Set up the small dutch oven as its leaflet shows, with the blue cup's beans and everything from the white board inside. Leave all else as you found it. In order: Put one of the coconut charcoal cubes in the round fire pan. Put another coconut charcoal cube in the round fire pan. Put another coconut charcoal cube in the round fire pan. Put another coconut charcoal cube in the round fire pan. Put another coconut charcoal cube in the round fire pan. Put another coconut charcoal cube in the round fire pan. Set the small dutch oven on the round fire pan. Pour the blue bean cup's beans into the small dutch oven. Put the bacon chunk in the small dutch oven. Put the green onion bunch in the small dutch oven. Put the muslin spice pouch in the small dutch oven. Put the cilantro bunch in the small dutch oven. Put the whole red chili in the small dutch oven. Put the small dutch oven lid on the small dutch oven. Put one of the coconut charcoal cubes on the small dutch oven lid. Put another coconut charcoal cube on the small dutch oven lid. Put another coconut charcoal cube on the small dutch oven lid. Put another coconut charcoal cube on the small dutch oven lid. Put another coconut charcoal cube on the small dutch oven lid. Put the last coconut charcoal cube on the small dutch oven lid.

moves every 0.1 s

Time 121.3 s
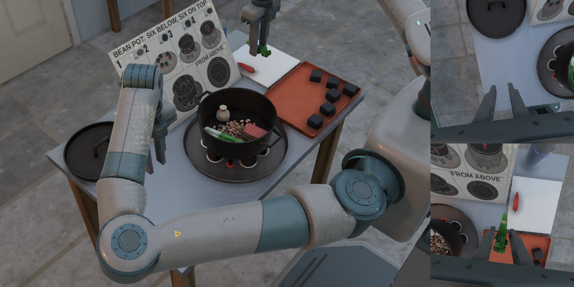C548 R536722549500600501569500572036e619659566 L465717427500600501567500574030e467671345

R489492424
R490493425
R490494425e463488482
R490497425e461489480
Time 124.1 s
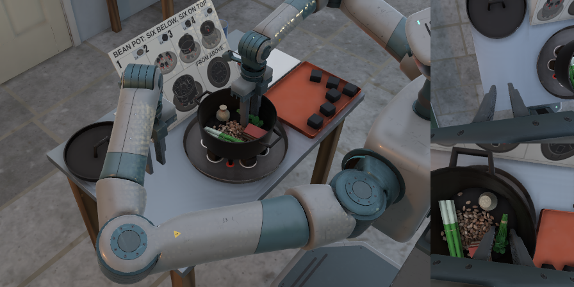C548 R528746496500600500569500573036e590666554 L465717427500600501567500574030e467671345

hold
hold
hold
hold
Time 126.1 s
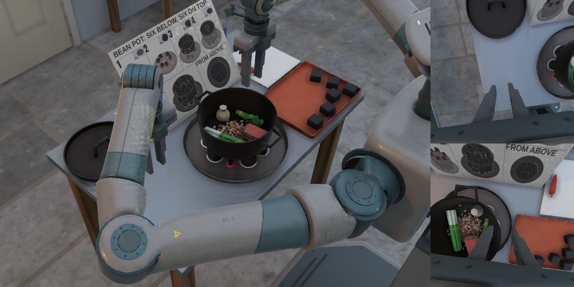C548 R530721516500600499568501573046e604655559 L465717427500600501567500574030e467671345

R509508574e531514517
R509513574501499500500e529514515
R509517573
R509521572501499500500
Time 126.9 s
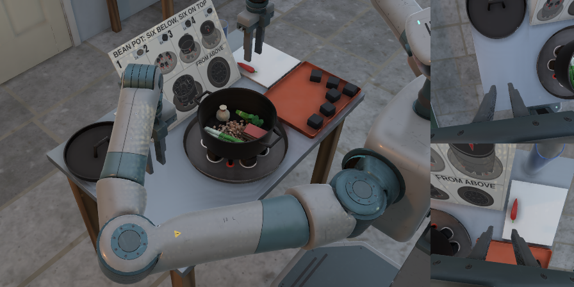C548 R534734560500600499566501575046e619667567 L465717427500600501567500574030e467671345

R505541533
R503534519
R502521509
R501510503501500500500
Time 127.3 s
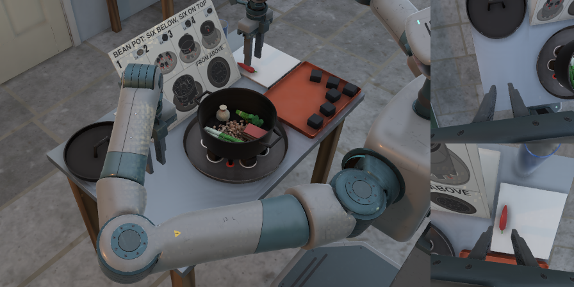C548 R534745569500600499566501576046e620673569 L465717427500600501567500574030e467671345

hold
hold
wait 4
R501499499
hold
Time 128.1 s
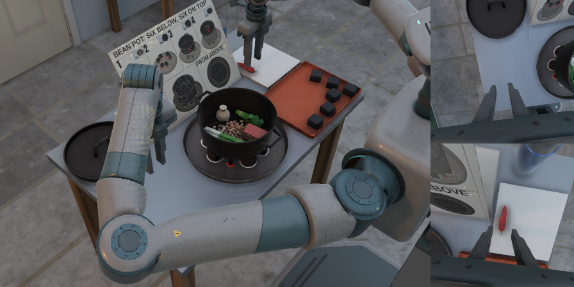C548 R534746569500600500566500576046e620674569 L465717427500600501567500574030e467671345

hold
R499498509503502503497
R497498520505505505500
R495497534508509508497e509498502
R493497542510511510497e509497502
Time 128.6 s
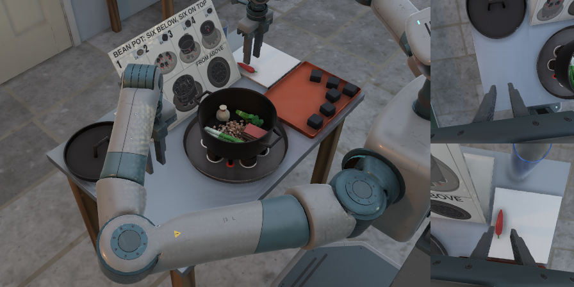C548 R533746574496600504569500573041e621674569 L465717427500600501567500574030e467671345

R493497541510511510500e510499502
R495498534509509509500
R497498522
R499498512
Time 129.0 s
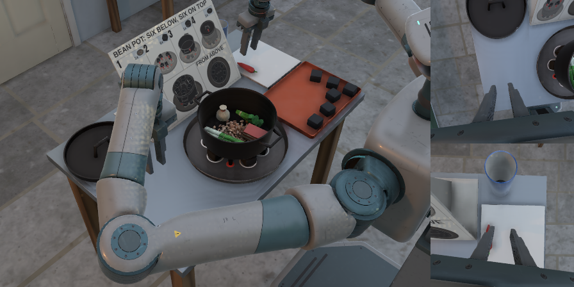C548 R531746585487598514576500565040e625673570 L465717427500600501567500574030e467671345

hold
hold
hold
hold
R499500510498501498500
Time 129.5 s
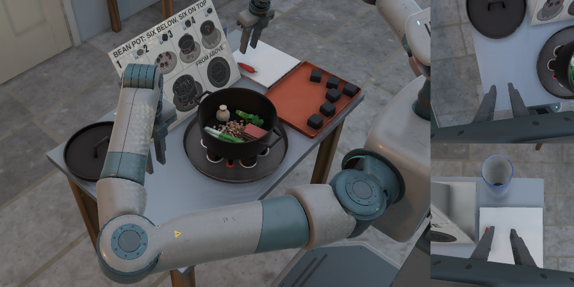C548 R531746587487598516576500564040e625673570 L465717427500600501567500574030e467671345

R498500521495502496500
R496501533492503494500
R495501539491503492500
R495501539491503492500
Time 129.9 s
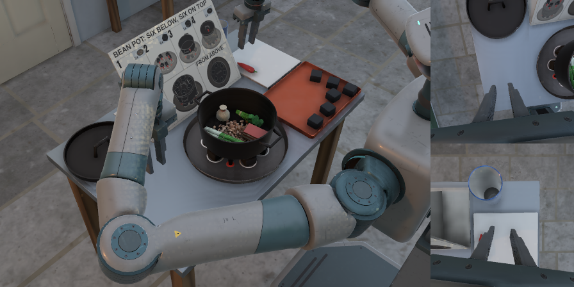C548 R530746595493599509578500563040e617675568 L465717427499600501567500574030e467671345

R495500535492503493500
R497499527494502495500
R499499516496502497500
hold
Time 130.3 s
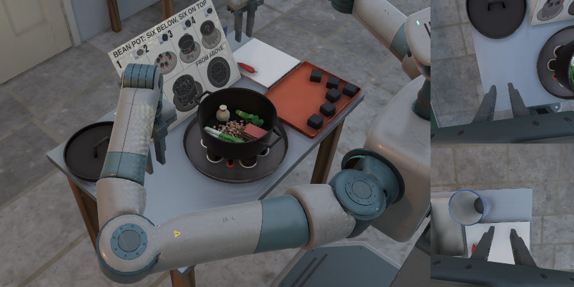C548 R528746605499600501580500560040e603677563 L465717427500600501567500574030e467671345

hold
hold
hold
hold
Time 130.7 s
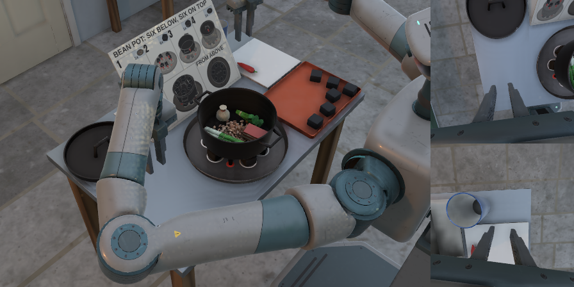C548 R528746606500600500580500560040e602677562 L465717427500600501567500574030e467671345

R504499489
R508499477
R514499461
R517499448500499500500
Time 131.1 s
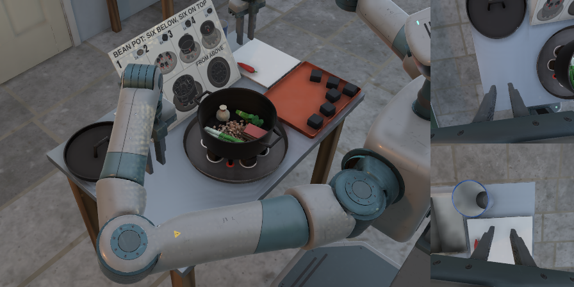C548 R530746598500600501580499560040e608676564 L465717427500600501567500574030e467671345

R519499438500497500500
R518500433499495500500
R512499436499490500500
R506499444499485500500e509495502
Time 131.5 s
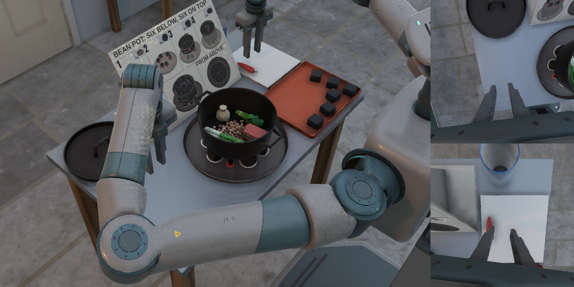C548 R535746579500600502576499565040e619674568 L465717427500600501567500574030e467671345

R501499457499484500500
R500500470499486500500
R500500483
hold
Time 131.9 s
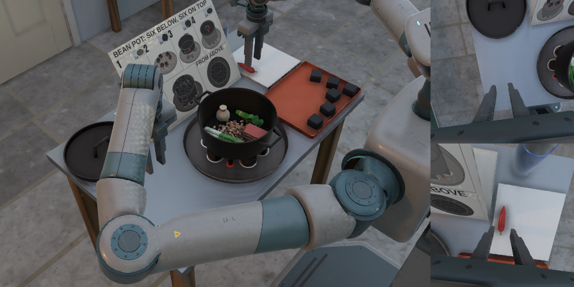C548 R534746570500600501567499575040e620673568 L465717427500600501567500574030e467671345

R501499497499498500500
hold
R501499499
hold
R501501499
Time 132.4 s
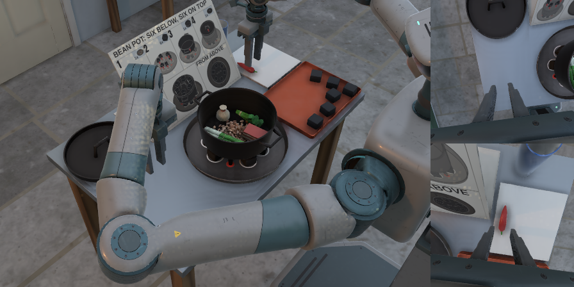C548 R534746569500600501565500576040e620673568 L465717427500600501567500574030e467671345

R501511499
R501522499499501499500
R501529499
R501528500
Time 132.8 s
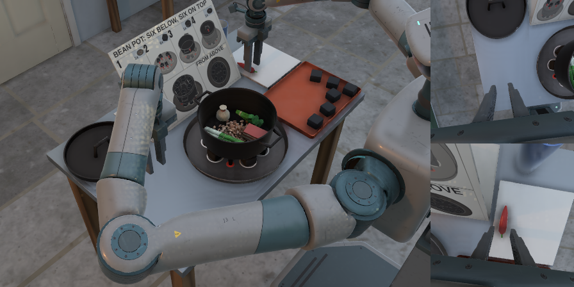C548 R534753569501600500566500575040e619676569 L465717427500600501567500574030e467671345

R501520500
hold
hold
hold
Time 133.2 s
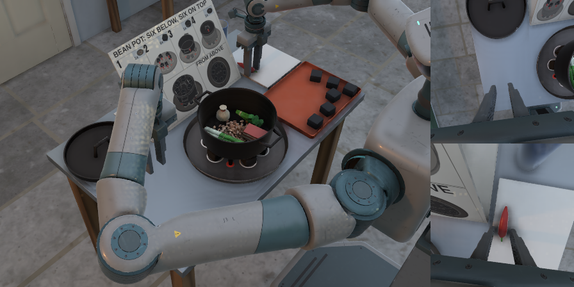C548 R534757569501600500566500575040e619679569 L465717427500600501567500574030e467671345

hold
R501499499500500501497
R501499499500500501496
hold
R501499500500500500497
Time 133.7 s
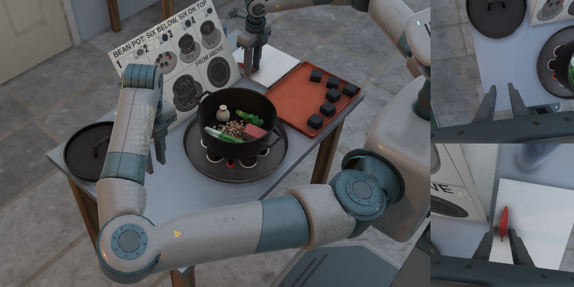C548 R534757569500600500566500575036e619679569 L465717427500600501567500574030e467671345

hold
R501499500500500500497
hold
R501499500500500500497
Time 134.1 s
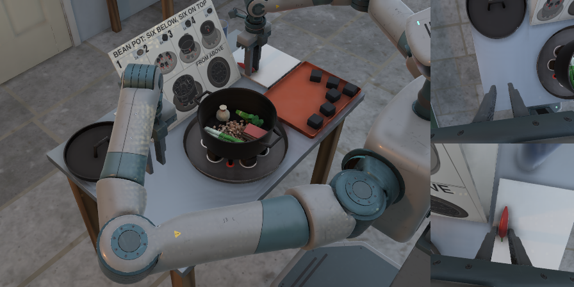C548 R534757569500600500566500575030e619679569 L465717427500600501567500574030e467671345

hold
R501499500500500500497
hold
R501499499500500500497
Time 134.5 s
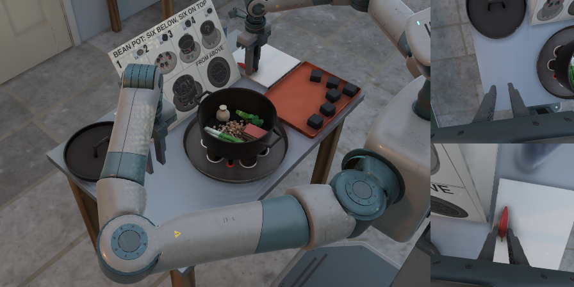C548 R534757569500600500566500575024e619679569 L465717427500600501567500574030e467671345

hold
hold
R501497500
R501487500
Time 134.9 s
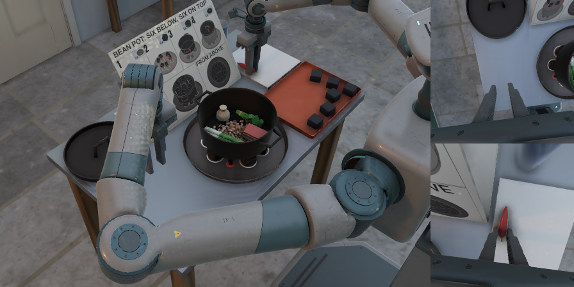C548 R534757569500600500566500575021e619679569 L465717427500600501567500574030e467671345

R501473499500499500500
R501454497500498500500
R502440492500495500500
R502433482500491500500
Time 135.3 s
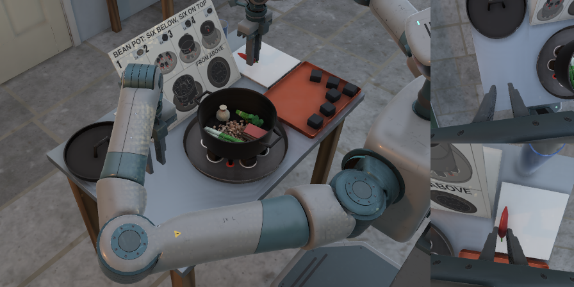C548 R534743568500600500564500577021e620673568 L465717427500600501567500574030e467671345

R501433472500486500500e497465494
R498443457500484500500
R493455444500484500500
R489469434500485500500
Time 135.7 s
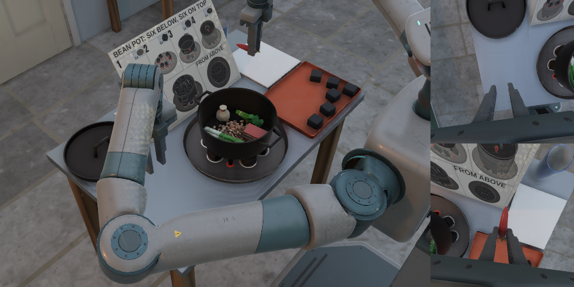C548 R533726554500600500550500587021e618663566 L465717427500600501567500574030e467671345

R486479428500487499500
R484486426500488500500e464487484
R483490425499489500500e462488482
R483492425499490500500
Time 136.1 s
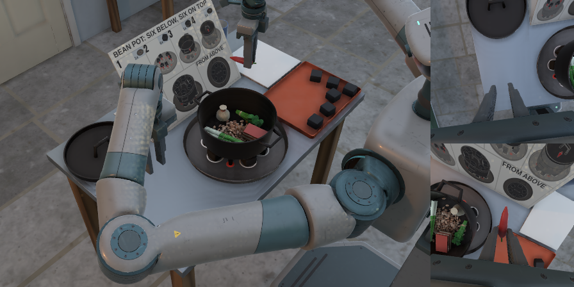C548 R528721531500600500538500592021e609658562 L465717427500600501567500574030e467671345

R483492425499490500500
R483494424499490500500
R483496424499490500500
R484503425500490500500e453497470
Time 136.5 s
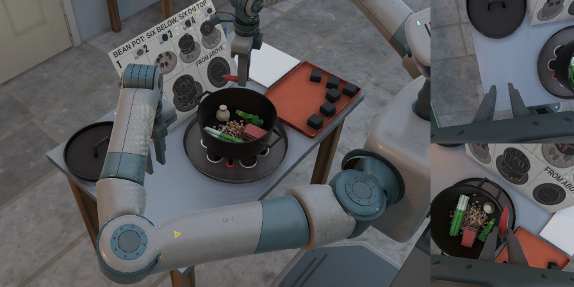C548 R522719507500600500528500596021e595655554 L465717427500600501567500574030e467671345

R484512429500491500500e454500469
R487529441499492500500e460512475
R491546457499494500500e468524483
R496553475
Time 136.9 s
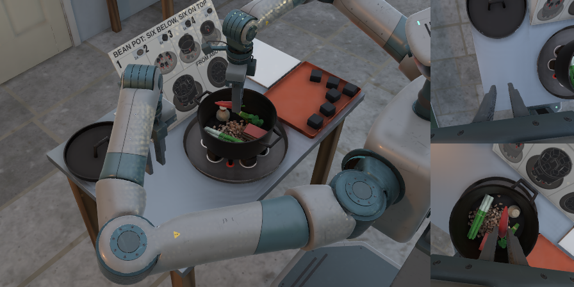C548 R518729489501600500520499598021e582657546 L465717427500600501567500574030e467671345

R499552488
R500541495
R501531498
R501518499
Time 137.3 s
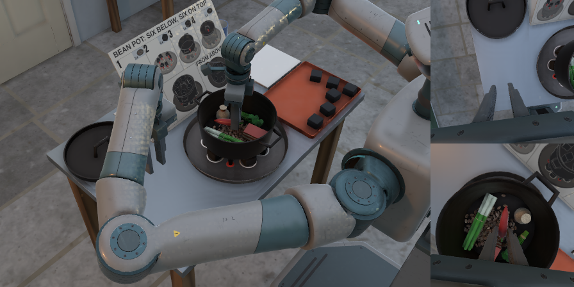C548 R517742488501600500519500598021e579666545 L465717427500600501567500574030e467671345

hold
hold
hold
hold
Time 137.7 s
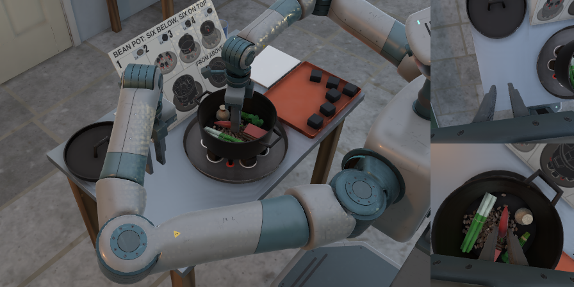C548 R517744488501600500519500598021e579667545 L465717427500600501567500574030e467671345

hold
hold
hold
hold
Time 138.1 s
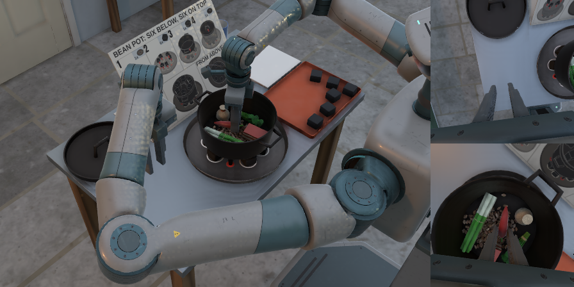C548 R517744488501600500519500598021e579667545 L465717427500600501567500574030e467671345

hold
hold
R502500500500500501511
hold
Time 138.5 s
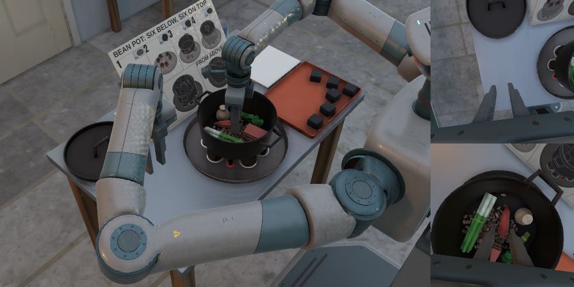C548 R517744488501600500519500598033e579667546 L465717427500600501567500574030e467671345

hold
R501499500500500500500
R501496500
R501486500
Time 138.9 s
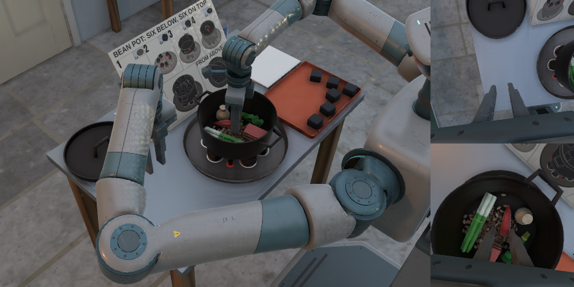C548 R517744488500600500519500598032e579667546 L465717427500600501567500574030e467671345

R501472500
R501456500
R503445504
R509442514e516467503
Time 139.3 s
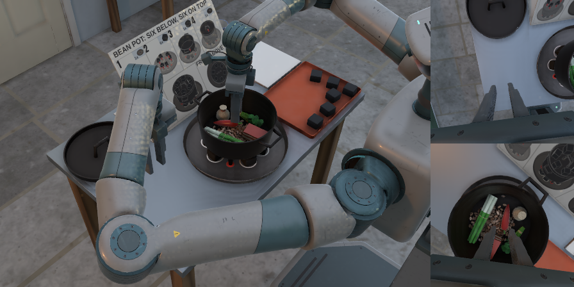C548 R518731488500600500519500598032e580661545 L465717427500600501567500574030e467671345

R517447527
R525461542
R531475552
R534488559
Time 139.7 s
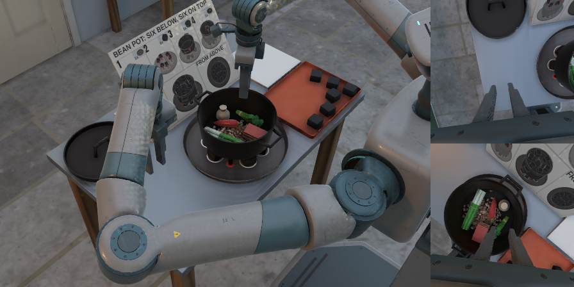C548 R525719501500600500519500598032e591654551 L465717427500600501567500574030e467671345

R535497561e551506531
R535502562e552508529
R536503562
R536503562
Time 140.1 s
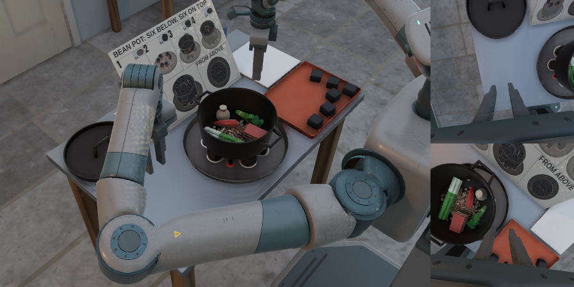C548 R534719518500600500519500598032e607656561 L465717427500600501567500574030e467671345

R536504563
R535504563
R535504563e549510515
R536504562
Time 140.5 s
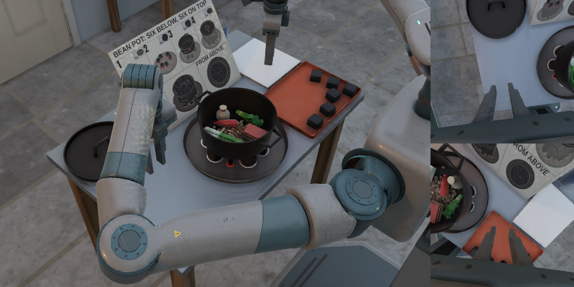C548 R544720538500600499519501598032e624660567 L465717427500600501567500574030e467671345

R535504562
R534504560
R532504555
R526503545
